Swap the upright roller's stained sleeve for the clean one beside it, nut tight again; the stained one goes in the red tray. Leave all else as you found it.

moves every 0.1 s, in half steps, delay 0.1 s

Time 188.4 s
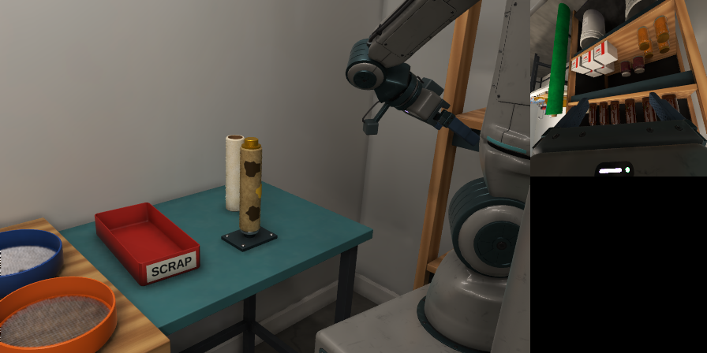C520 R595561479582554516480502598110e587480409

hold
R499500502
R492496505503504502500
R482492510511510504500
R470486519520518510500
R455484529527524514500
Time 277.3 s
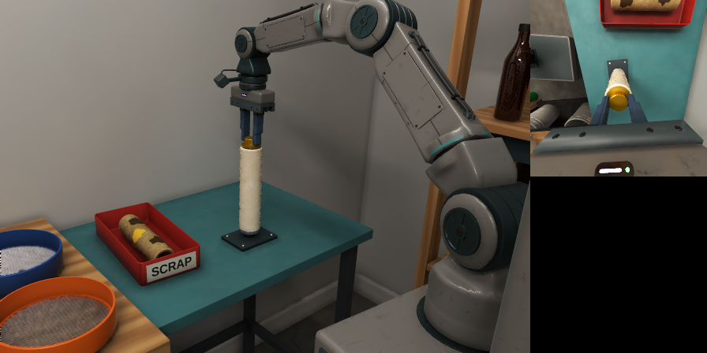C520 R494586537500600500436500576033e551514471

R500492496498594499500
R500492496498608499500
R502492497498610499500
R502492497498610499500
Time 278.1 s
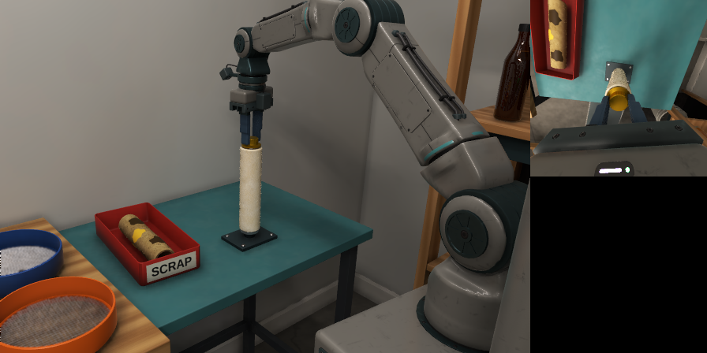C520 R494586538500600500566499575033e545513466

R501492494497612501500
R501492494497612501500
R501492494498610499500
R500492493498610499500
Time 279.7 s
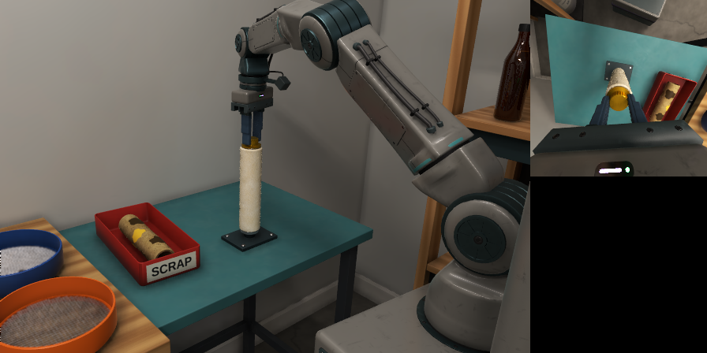C520 R495586537500600500439500421033e530516458

R498492496500558500500
R498492496500530500500
hold
hold
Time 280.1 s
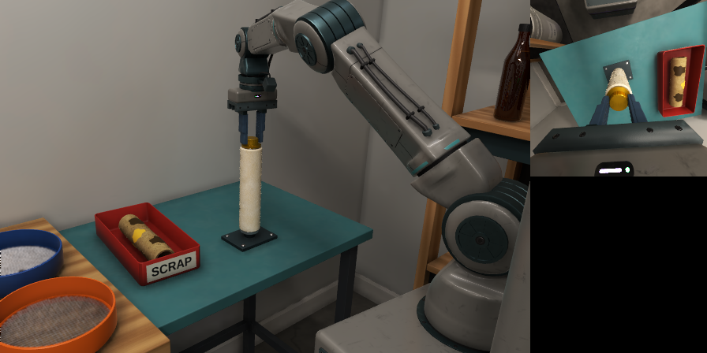C520 R494587537500600500415500447033e528517456

R497492498500500500523
hold
hold
hold
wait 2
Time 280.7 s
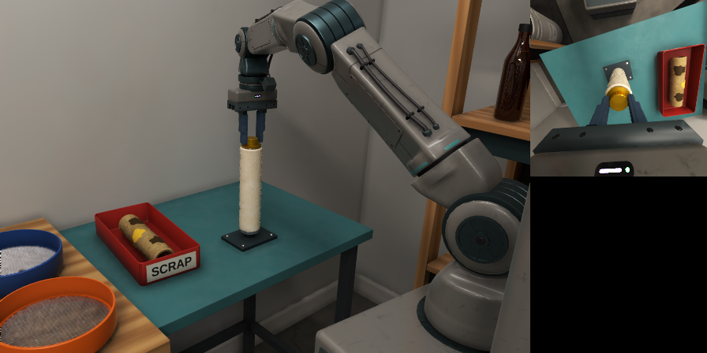C520 R494586537500600500415500447056e527517456

hold
R502500501
R502500501500498500500
R500502500500484500500
R500506500500464500500
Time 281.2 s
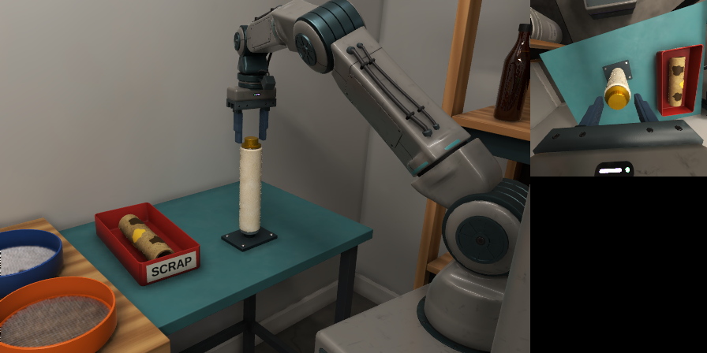C520 R494585537500600500415500447056e527517456

R500506500502434501500
R502502501502408501500
R501498498500394500500
R500498500500390500500
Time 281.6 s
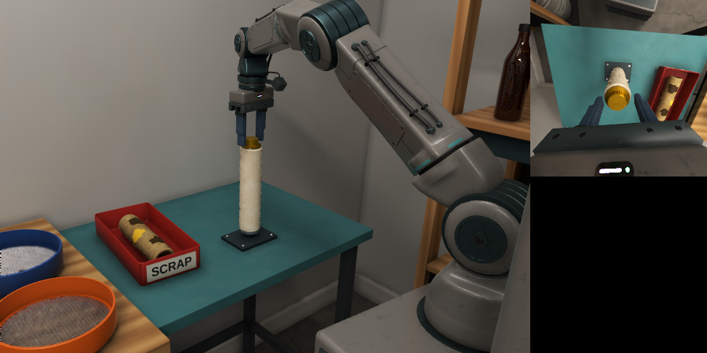C520 R494586537500600500453500412056e531516458

R500500500500390500500
R500500500500392500500
R500500500500392500500
R500500500500392500500
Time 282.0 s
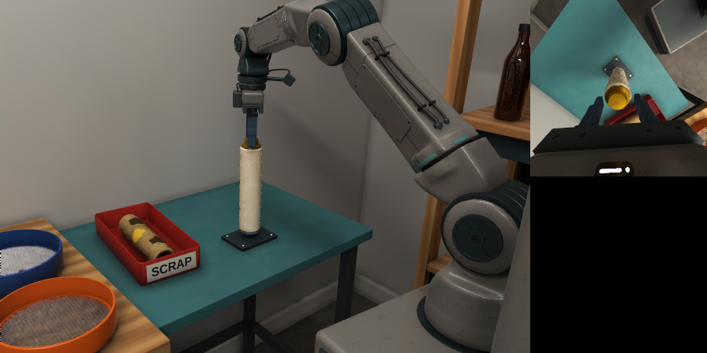C520 R494586537500600500519500402056e533515459

R501500498500390500500
R500498500500390500500
R500498500500392500500
R500500500500392500500
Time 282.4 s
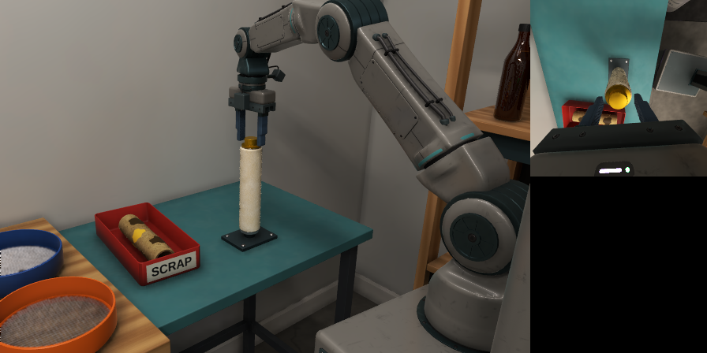C520 R494586537500600500587500451056e538514462

R500500500500392500500
R500500500499392502500
R500500500499390502500
R500500500502390501500
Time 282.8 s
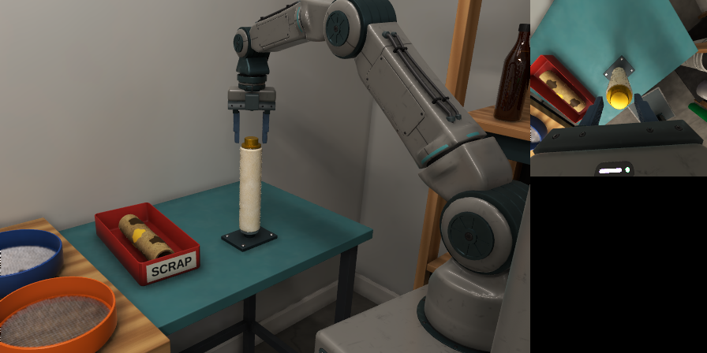C520 R494586537500600500599500516056e541513464

R501500498502392501500
R501500498500392500500
R502500501500392500500
R499500502500390500500
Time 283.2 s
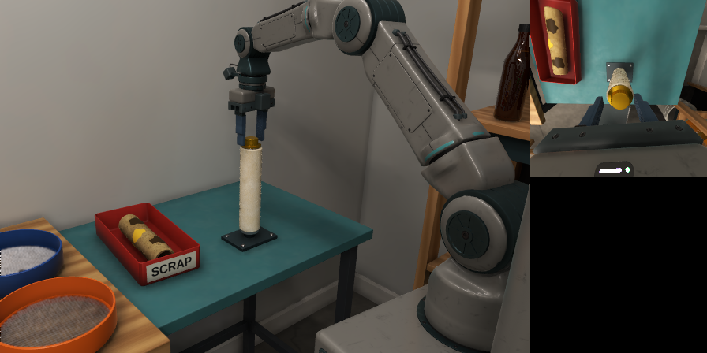C520 R494586537500600500552500586056e546513467

R498500499502390501500
R500500500502392501500
R501498498500392500500
R500500500500396500500
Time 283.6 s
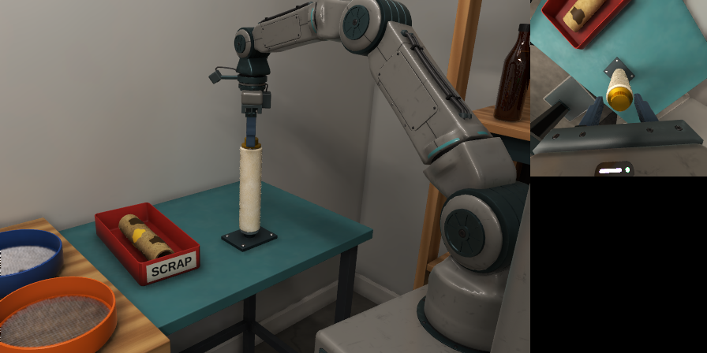C520 R494586537500600500487500599056e549514469

R502502501500418500500
R502502501500444500500
R503502499500472500500
hold
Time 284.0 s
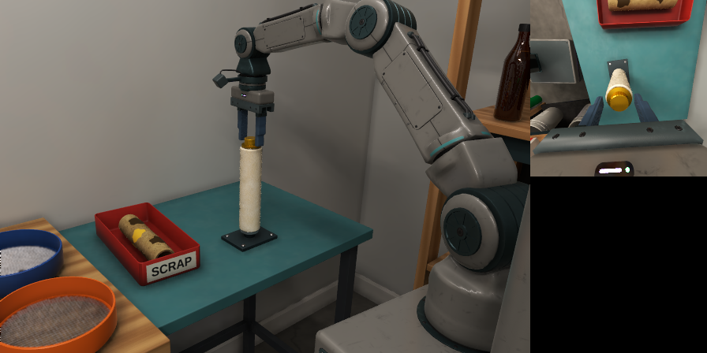C520 R494587537500600500432500573056e551515471

R500500500
R500498500500500500460
R500500500500500500460
R500500500500500500460
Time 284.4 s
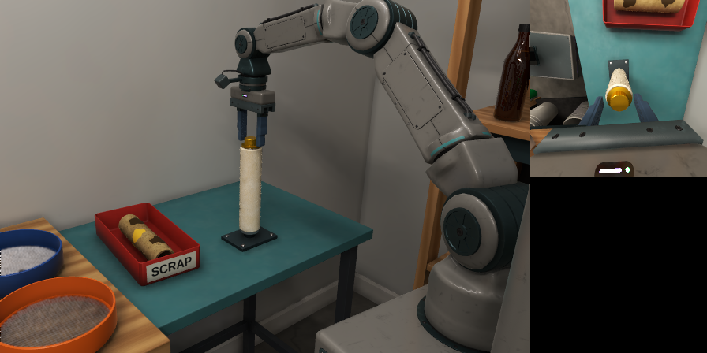C520 R494587537500600500430500572045e551515471

R501500498500500500490
R501500498500500500490
R501500498500500500490
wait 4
R501496498500516500500
R501492498500538500500
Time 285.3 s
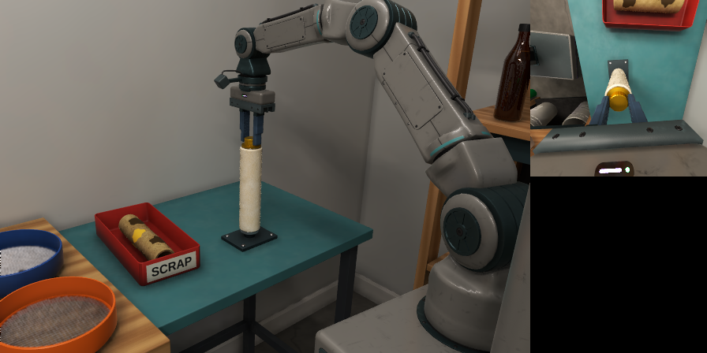C520 R494587537500600500431500572033e551515471

R499492497500568500500
R502492497500594500500
R502492497500608500500
R502492497498610499500
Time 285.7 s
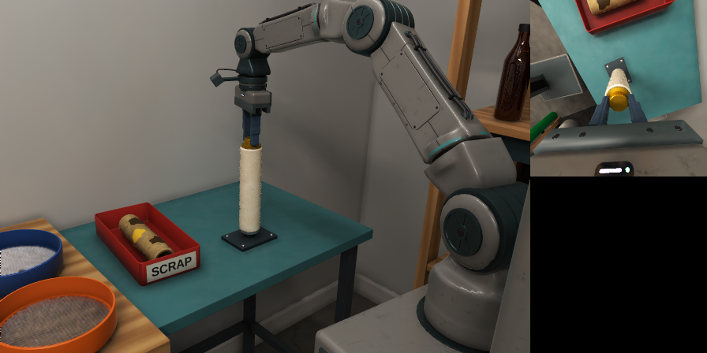C520 R494587537500600500466500594033e549514470

R502492497498610499500
R502492497498610499500
R501492494498610499500
R501492494498610499500
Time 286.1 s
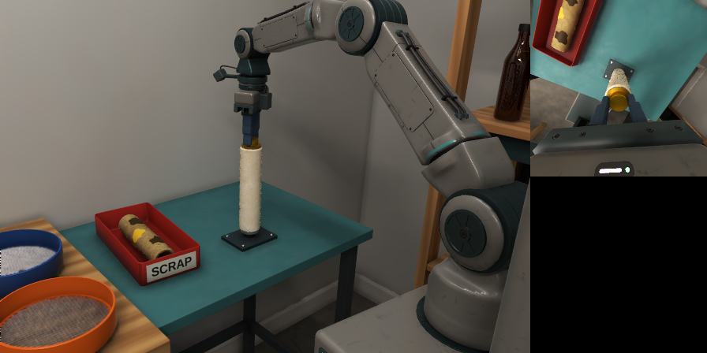C520 R494587538500600500541500591033e546513467

R501492494498612499500
R501492494497612501500
R501492494497610501500
R501492494497610501500
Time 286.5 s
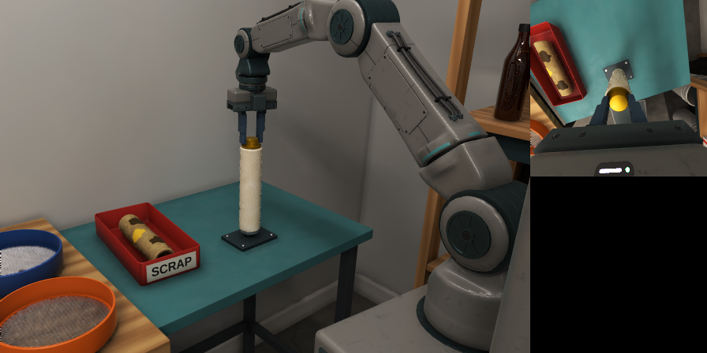C520 R494587538500600500593500536033e542513465

R500492493497610501500
R500492493500610500500
R499492495500610500500
R499492495499610502500
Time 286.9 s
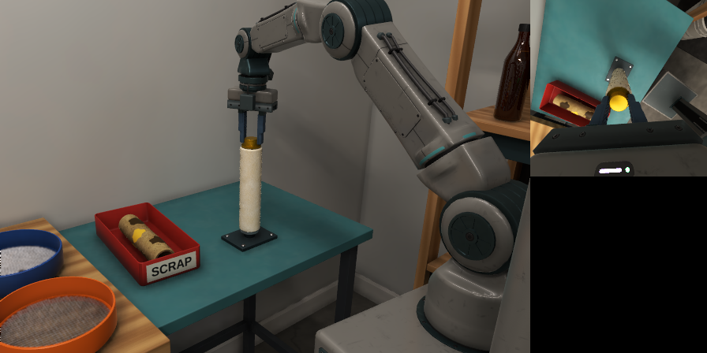C520 R495587538500600501588500452033e537514462

R499492495499610502500
R499492495499610502500
R498490496499610502500
R498490496499610502500
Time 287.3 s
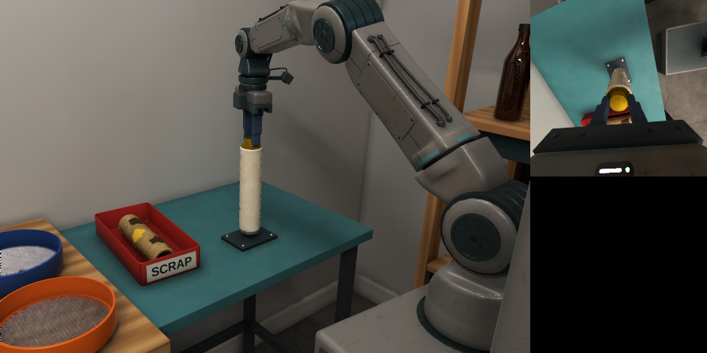C520 R495587538500600500539500408033e535514460

R498490496500610500500
R498490496500612500500
R497490498500610500500
R497490498499606502500
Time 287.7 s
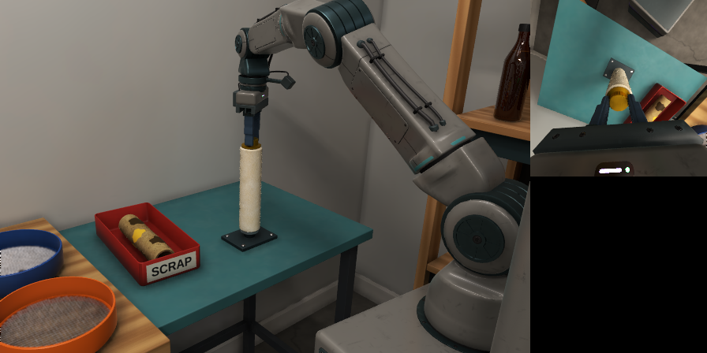C520 R495587537500600500455500411033e530516457

R497490498499584502500
R497490498500556500500
R497490498500528500500
hold
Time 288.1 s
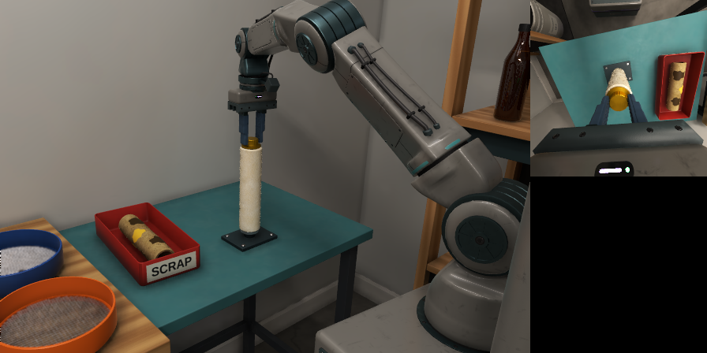C520 R494587537500600500418500443033e528517457

R497490498502502501500
hold
hold
R497490498502500501523
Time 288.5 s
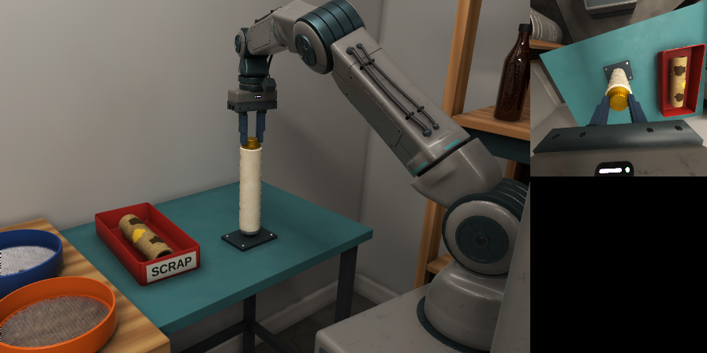C520 R494587537500600500415500447033e527517456

hold
hold
hold
R502502501500496500500
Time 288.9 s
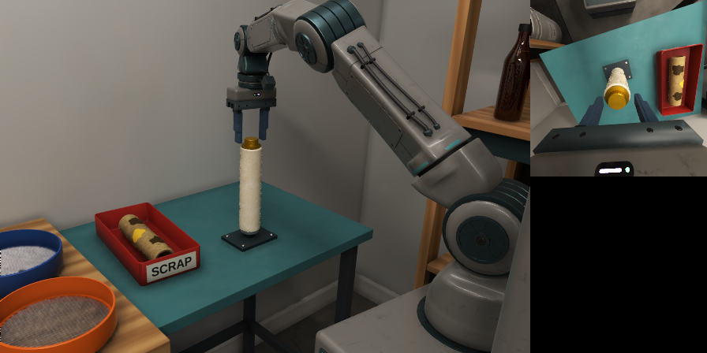C520 R494585537500600500415500447056e527517456

R502504501500482500500
R500508500500464500500
R500508500500434500500
R500502500500408500500
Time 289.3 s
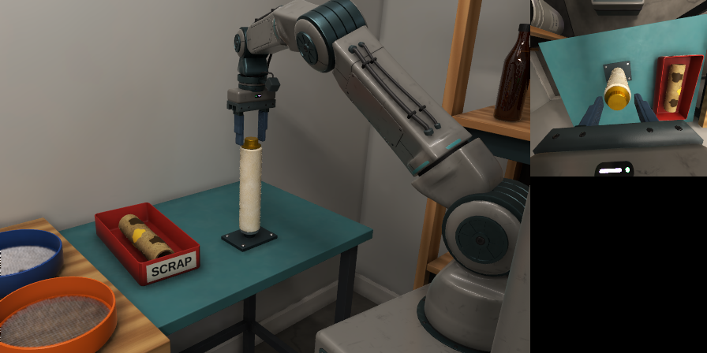C520 R494587537500600500431500428056e529516457

R502498501500394500500
R500498500500392500500
R500500500500392500500
R500500500500392500500
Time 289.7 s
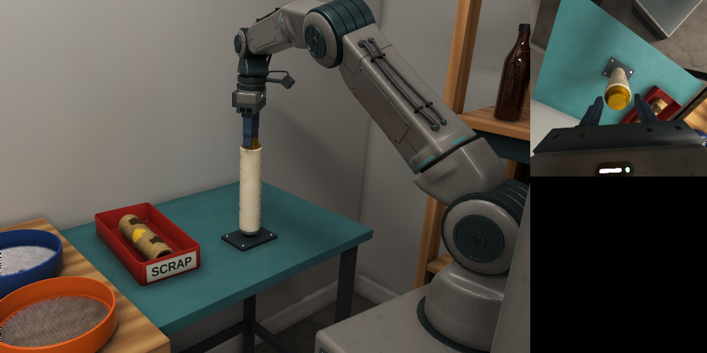C520 R494587537500600500490500401056e531515458

R500500500500390500500
R500500500500390500500
R501498498500392500500
R501498498499392502500
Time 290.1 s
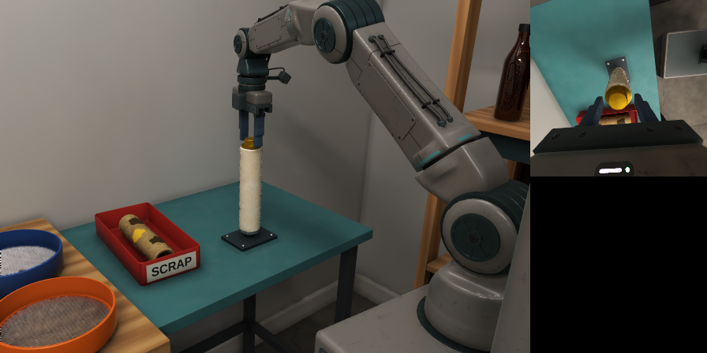C520 R494587537501600500569500428056e536514461

R500500500499392502500
R500500500502390501500
R500500500502390501500
R501498498500392500500
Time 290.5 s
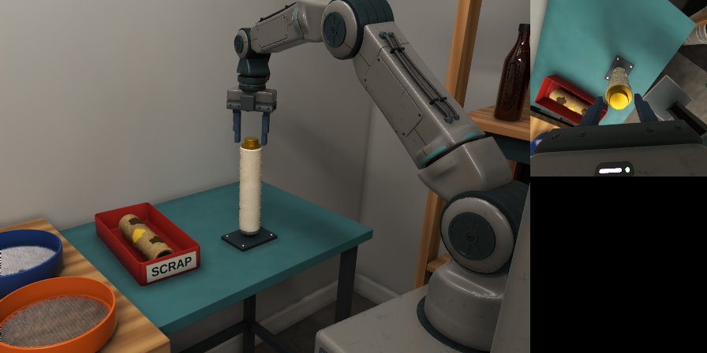C520 R494587537500600500600500497056e540513463

R500500500500392500500
R500502500500392500500
R500500500500392500500
R500500500500390500500
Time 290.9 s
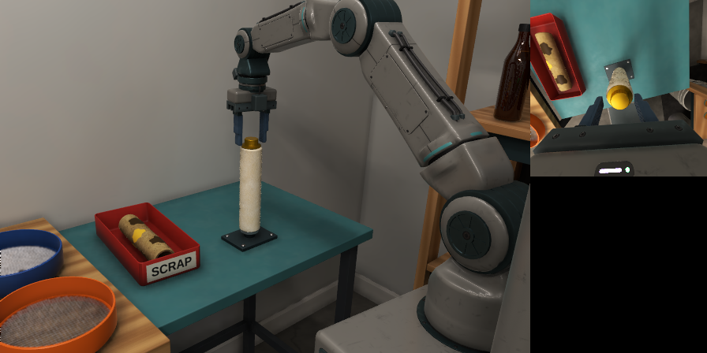C520 R494587537500600500574500567056e544513466

R500500500502390501500
R500500500502392501500
R500498500500392500500
R500500500500392500500
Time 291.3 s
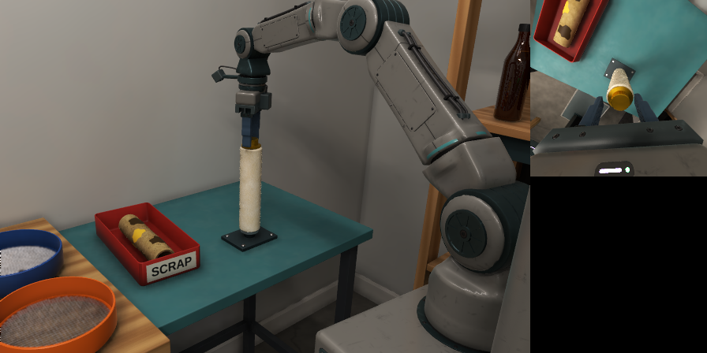C520 R494587537500600500516500599056e547513468

R500500500500390500500
R501500498502396501500
R502502501502418501500
R502504501500444500500
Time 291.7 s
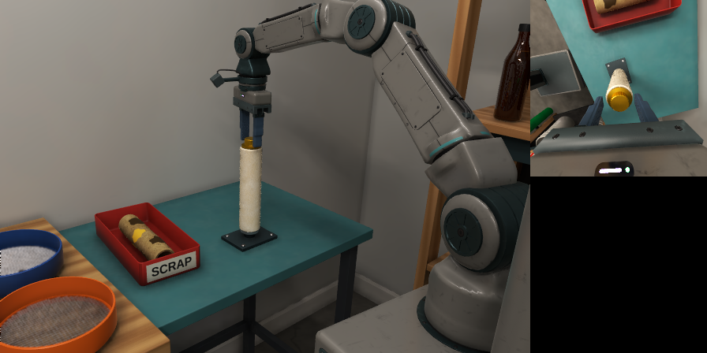C520 R494587537500600500445500583056e550514470

R502502501500472500500
R500500500500490500500
hold
R500500500500500500460
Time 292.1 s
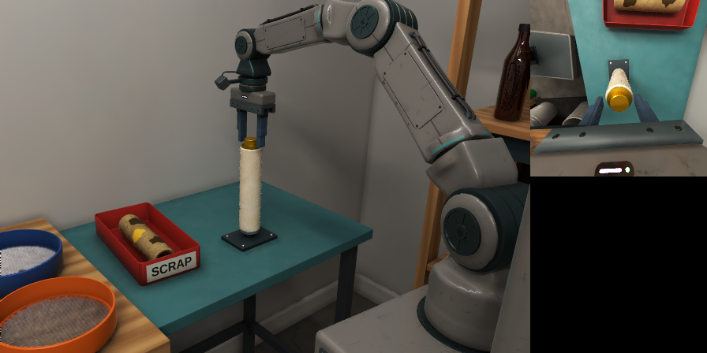C520 R494587537500600500430500572056e551515471

R500500500500500500460
R500500500500500500460
R501500498500502500490
R501500498500502500490
R501500498500500500490
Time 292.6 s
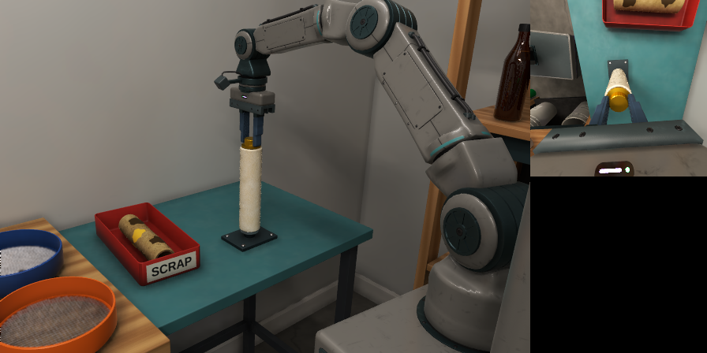C520 R494587537500600500430500572033e551515471

hold
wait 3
R501494498500516500500
R501492498500538500500
R502490497498570499500
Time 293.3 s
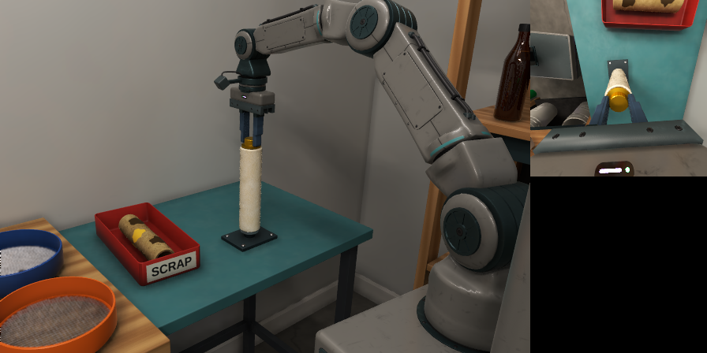C520 R494587537500600500433500574033e551515471

R502490497498596499500
R502490497498610499500
R502490497498612499500
R502490497498612499500
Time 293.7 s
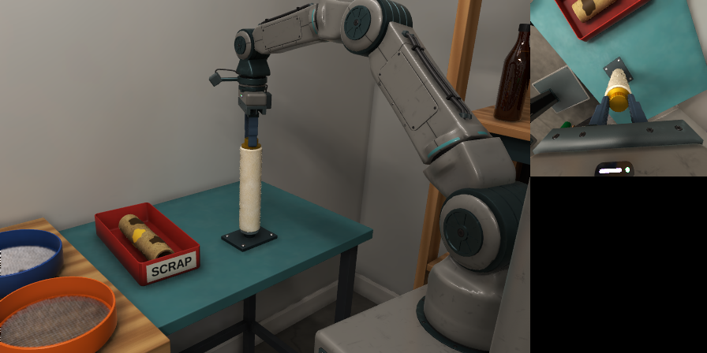C520 R494587538500600500486500599033e548514469

R503490495498614499500
R503490495498614499500
R501490494498614499500
R501490494498612499500
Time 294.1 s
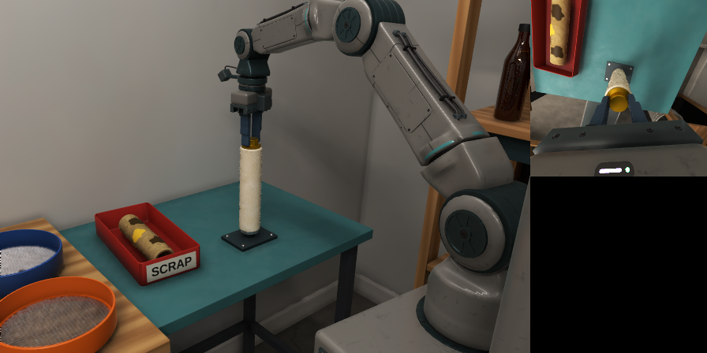C520 R494587538500600500561500579033e545513466

R501490494498612499500
R501490494497612501500
R501490494497614501500
R500490493500614500500
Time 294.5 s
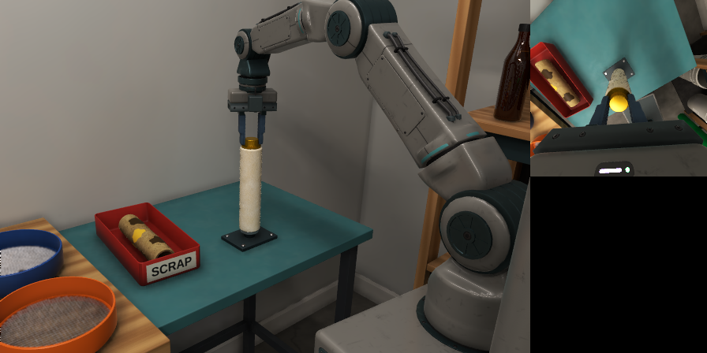C520 R494587538500600500599500513033e541514464

R500490493500614500500
R500490493500612500500
R499490495497612501500
R499490495497612501500
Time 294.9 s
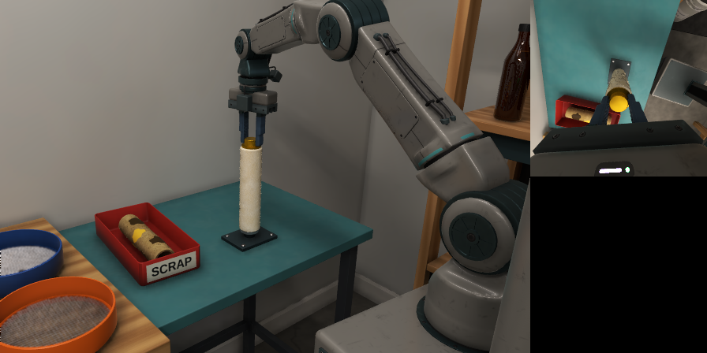C520 R495587538500600501579500439033e537514461

R499490495499610502500
R496490495500596500500
R496490495500582500500
R496490495499572502500
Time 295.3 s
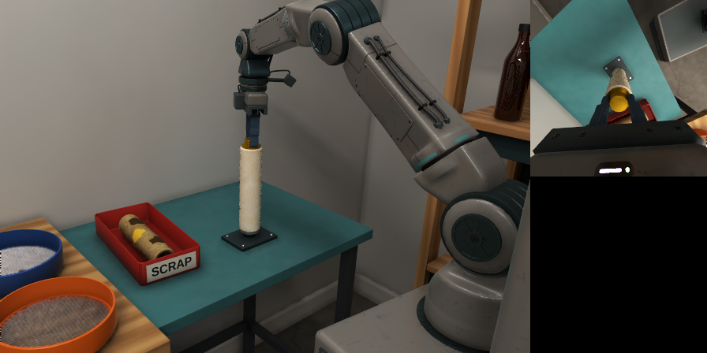C520 R495587537500600500516500401033e533515459

R498490496499570502500
R497490498499570502500
R498490496500572500500
R499490497500572500500
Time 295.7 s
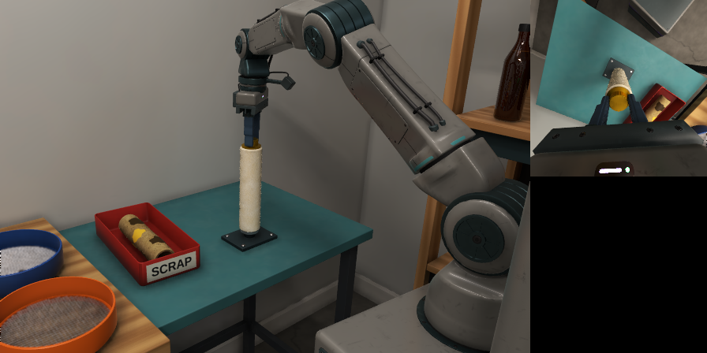C520 R494587537500600500468500405034e531516458

R499492497500570500500
R498492496500570500500
R498494496499568502500
R498496496499546502500
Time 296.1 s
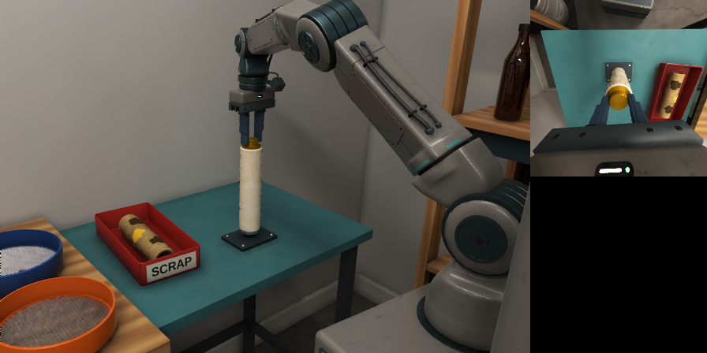C520 R494587537500600500427500431034e528517457

hold
hold
hold
R498496496500500500524
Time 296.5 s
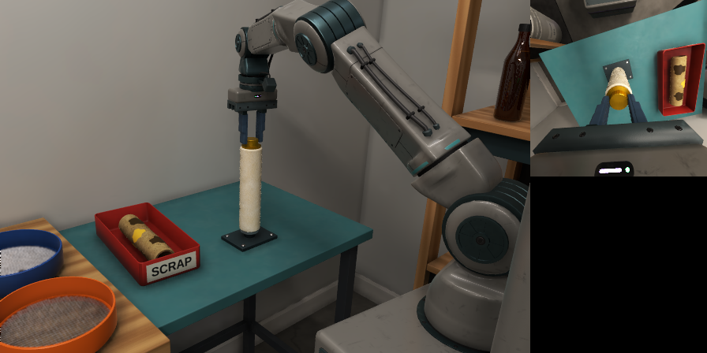C520 R494586537500600500415500447033e528517456

hold
hold
hold
R502494501498500499509
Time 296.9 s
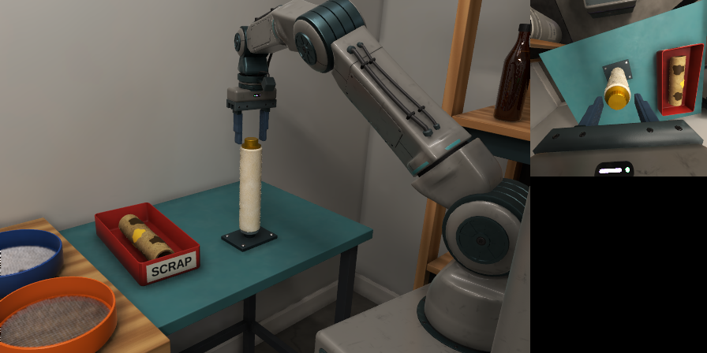C520 R494586537500600501415500447057e527517456

R500480500
R502456497500500500525
R507430492
R516412477500498500514
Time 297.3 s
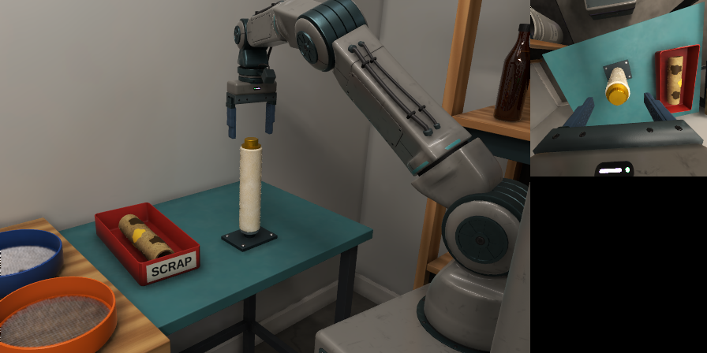C520 R494580536500600500415500447091e528516456

R530412457
R532426449500500500505
R527446458
R514470476
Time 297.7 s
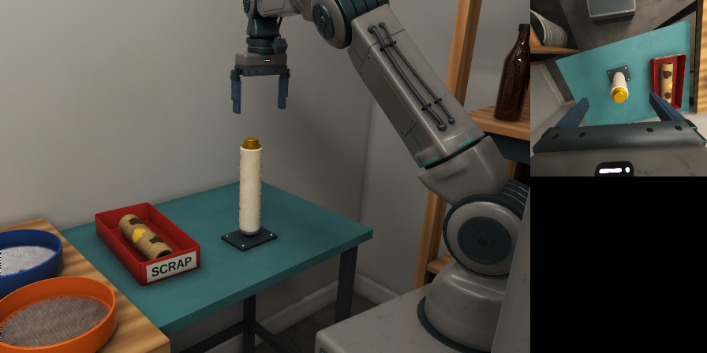C520 R500562527500600501415500447110e534504446

hold
R504498498
hold
R500500500
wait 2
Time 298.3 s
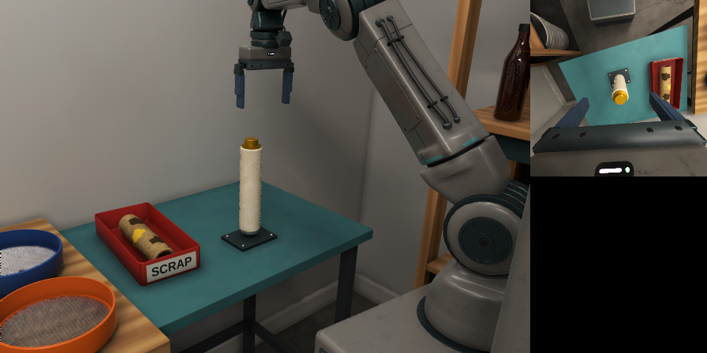C520 R501561526500600500415500447110e535503445

hold
hold
hold
hold
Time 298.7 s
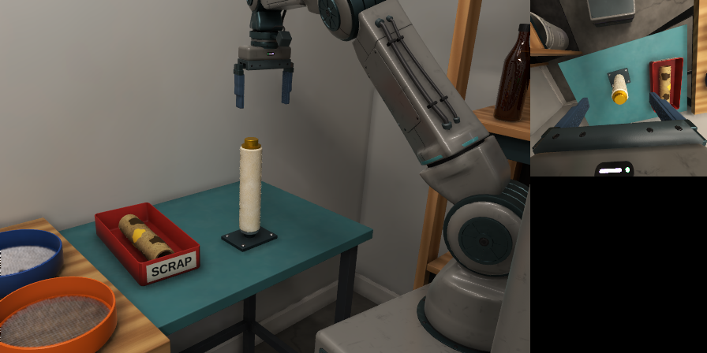C520 R501561526500600500415500447110e535503445

hold
hold
hold
hold
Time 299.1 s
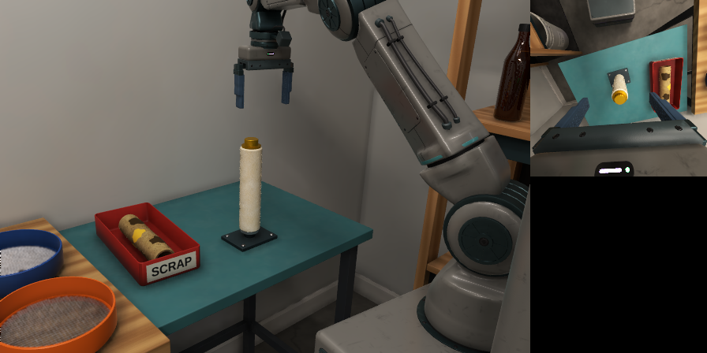C520 R501561526500600500415500447110e535503445

done
